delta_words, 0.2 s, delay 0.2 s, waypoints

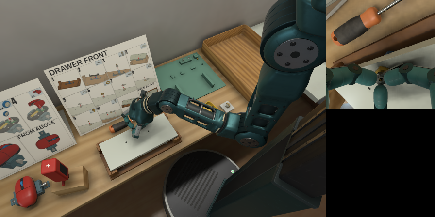R -95 759 373, -32 93 -18, 83 19 -53, 12, tips 0 -15 136, 12 7 136, -13 7 136. Base. Camera 831, 2 85 53, 100 -3 0

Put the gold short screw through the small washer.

R right 4 up 12 away 2 close 1t500500500i499500500m501500500 B500500500
